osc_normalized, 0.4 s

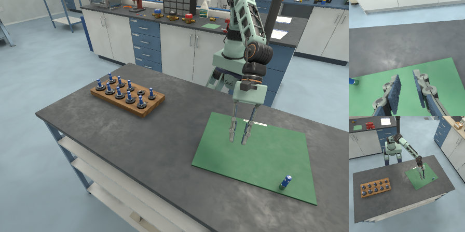R 693 368 138, 54 22 -81, 38 -92 1, 27. Base. Camera 1169 498 617, -57 -50 -65, -66 75 -1

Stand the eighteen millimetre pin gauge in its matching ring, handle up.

[-0.043, 0.592, -0.031, 0.005, -0.016, 0.122, 0.60, 0.000, 0.000, 0.000]
